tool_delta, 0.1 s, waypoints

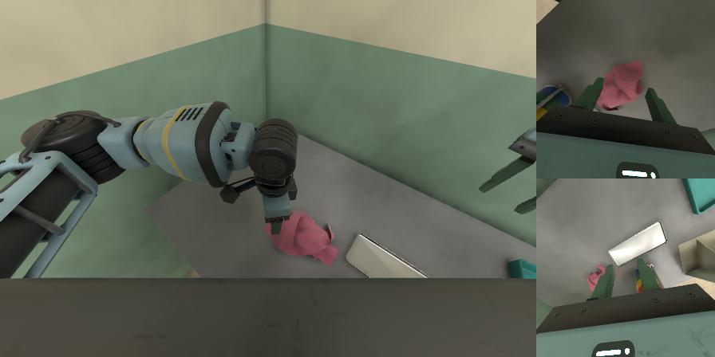R 400 251 163, 0 100 0, 55 0 -83, 40. L 11 394 202, 1 100 0, -14 0 99, 74. Base. Head 0 52. Camera 570, 0 78 62, 100 0 0

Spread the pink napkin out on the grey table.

R499499500500500502500 L503507512500500519500 B500500500 E499500
